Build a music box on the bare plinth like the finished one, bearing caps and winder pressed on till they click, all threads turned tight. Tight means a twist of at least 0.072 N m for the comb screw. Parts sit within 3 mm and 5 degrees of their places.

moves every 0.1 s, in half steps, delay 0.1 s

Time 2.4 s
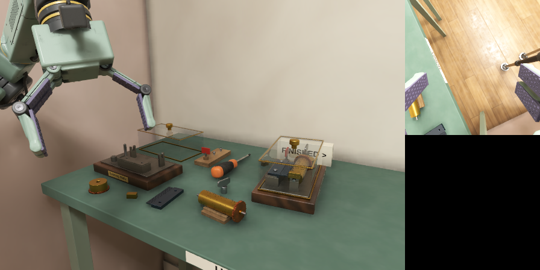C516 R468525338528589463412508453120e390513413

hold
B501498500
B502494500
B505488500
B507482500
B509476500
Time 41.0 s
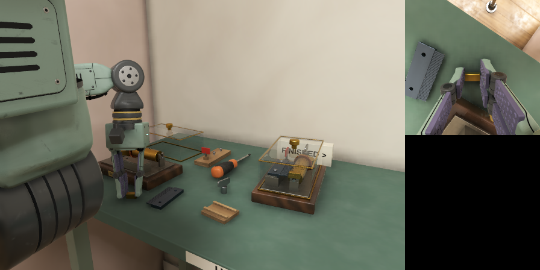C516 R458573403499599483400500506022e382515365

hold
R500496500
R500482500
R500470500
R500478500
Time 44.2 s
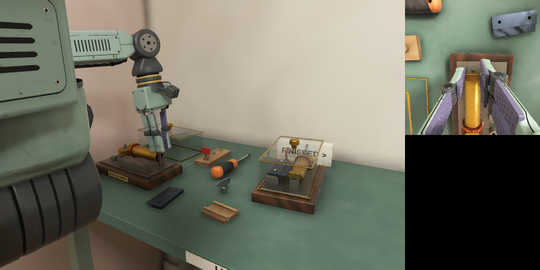C516 R472556432514598489440500420022e397501378

R498502500
R498502500
R500504500
hold
hold
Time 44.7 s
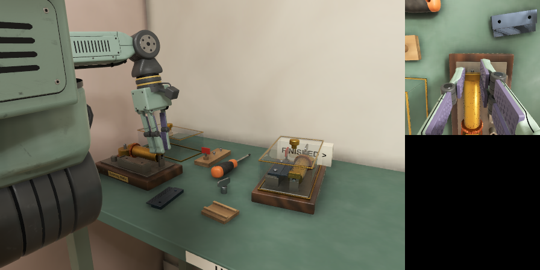C516 R472557432514598489440500420022e397501378

hold
R500502500
R500506500
R500510500
R500514498
R502520499
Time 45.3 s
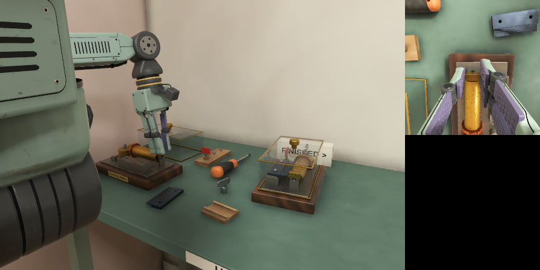C516 R472558432514598490440500420022e397501378

R502524500
hold
hold
R500510500
R500502500
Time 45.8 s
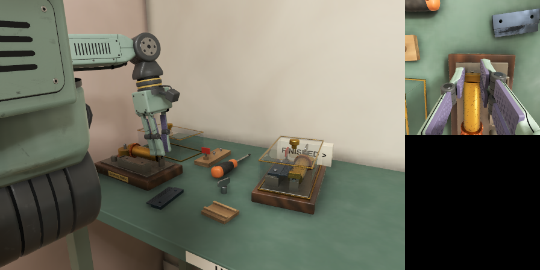C516 R472558432514598490440500420022e397502378

R500500500
hold
hold
R500498500
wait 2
R500498500498500500511
hold
R500498500
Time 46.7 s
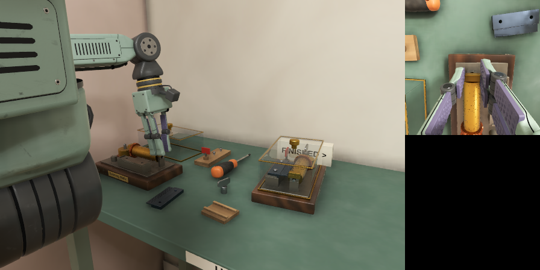C516 R472558432514598489441499420028e397502378

hold
hold
hold
R500494500
R500480500
R500472498500490502540e501492496
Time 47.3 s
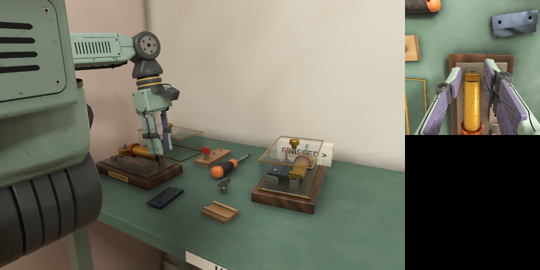C516 R472556432514598489440499420033e397501378

R501474494499470504540e497500497
R503482486499452506540e494494492
R503488478498440508540e492498492
R504492474498434510540e490498489
R505498472496432507540e490506491
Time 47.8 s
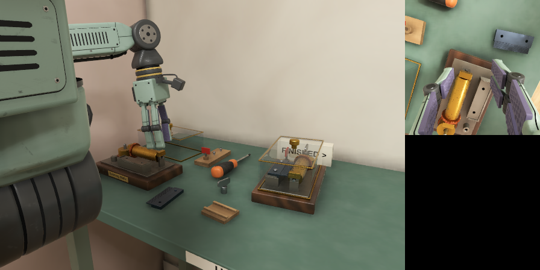C516 R473552429513599493475496403060e396500376

R507502473496432507540e488502489
R505504470497432505500e489508493
R507504471497432505500e492500492
R505506470497430505500e494500492
R505508472497432505500e495500495
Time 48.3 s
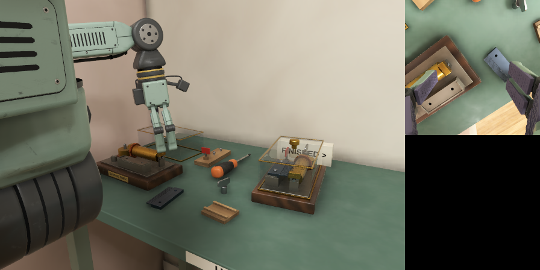C516 R475552421510599497537493407103e393501374

R505508472497432505500e496496493
R505510472497432503500e495506497
R507512473497432503500e495500495
R506514475497430503500e496504499
R506514475497430503500e498506501
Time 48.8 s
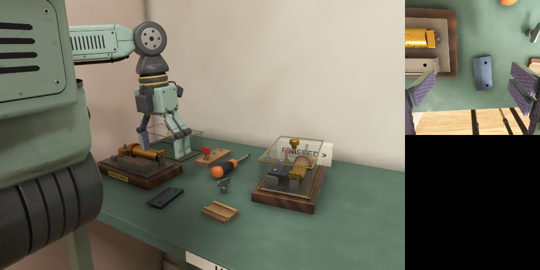C516 R476555414507600500585494448104e392501372

R504514474496434501500e497502497
R504516474496432501500e498510501
R504516476497430503500e500504502
R505518479497432503500e502496500
R505520479498432501500e501508504
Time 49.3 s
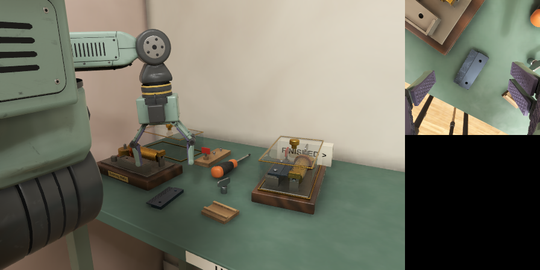C516 R478560407504600501599496515104e392501372

R503522480498432501500e498506501
R503524482498430501500e504490499
R504524484497432503500e505498505
R503526486497434503500e503514511
R502526492498436501500e504510507
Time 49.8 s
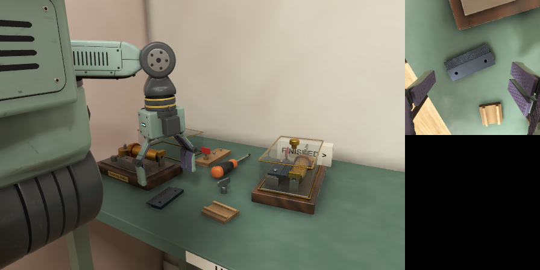C516 R479565402501600501575498566104e392501373

R500522494500448502500e504494501
R501514496500464502500e504490501
R500508500500480500500
R500504502500492500500
hold
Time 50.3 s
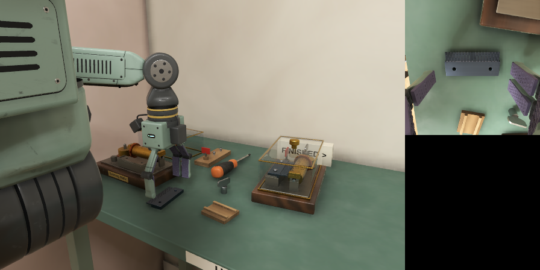C516 R479570401500600500548500588104e393501374

hold
R500512500
R500524500
R500530500
R500528500
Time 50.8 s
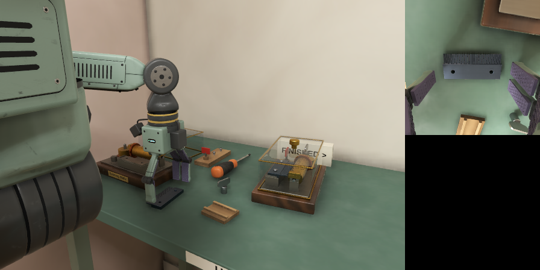C516 R479573401500600500548500588104e393502374

R500516500
R500506500
hold
R500500498500500500460
R500498500500500500460
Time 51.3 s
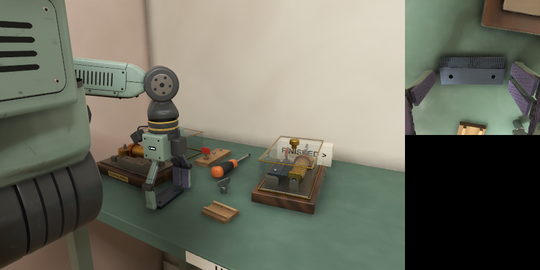C516 R479576401500600500548500588104e393504375

R500500500500500500460
R500500500500500500460
R500500500500500500460
R500500500500500500490
R500500500500500500490
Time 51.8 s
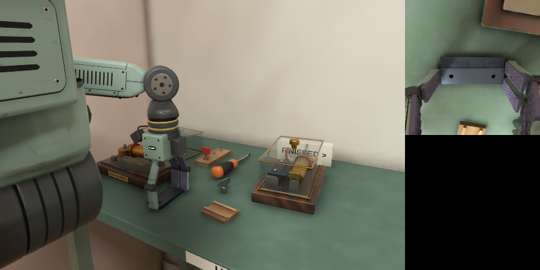C516 R479576401500600500548500588090e393504375

R500500500500500500490
R500492500
R500474500
R500470500
R500482500
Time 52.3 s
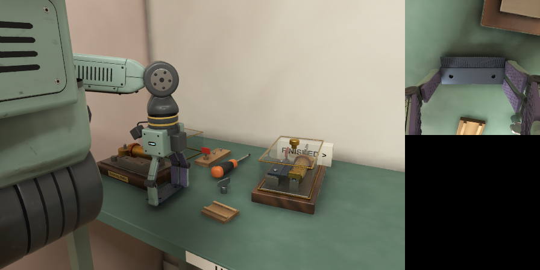C516 R479572401500600500548500588089e393502374

hold
hold
hold
R500490500502506500500
R500482502502516500500
R494468507506532500500
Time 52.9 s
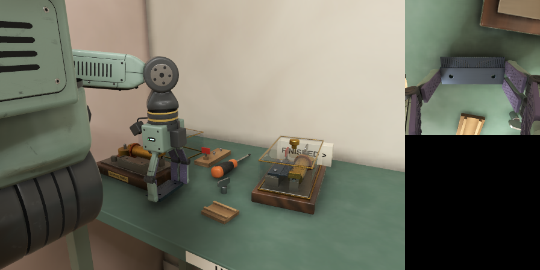C516 R479571401500600501549500587089e393501374

R491456512508546500500
R482452522508556502500
R475456533507562504500e484520492
R469464540507562504500e482526491
R464472543505562503500e484526492
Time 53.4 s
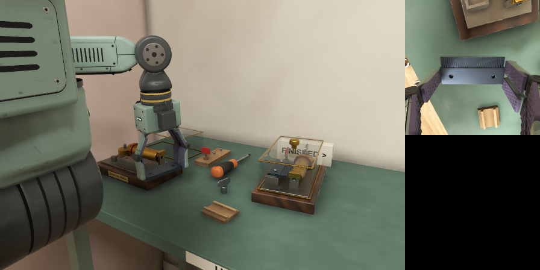C516 R475560406501600507581496558089e390503371

R463480546503564505500e487522495
R461486548502564507500e490522498
R461494548500562506500
R459496549499564506500
R459502549497566505500
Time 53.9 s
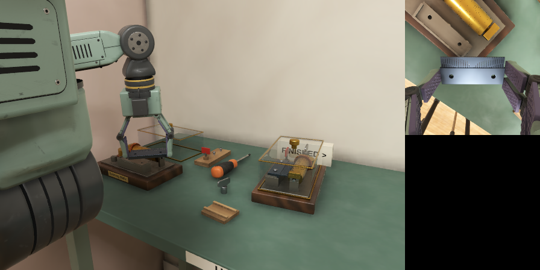C516 R465555418501600509600498503089e386510370

R461508546494564507500
R466516543493560504500e505498505
R470520536493554504500e505490503
R480518522495540503500e505498505
R491516510498524501500
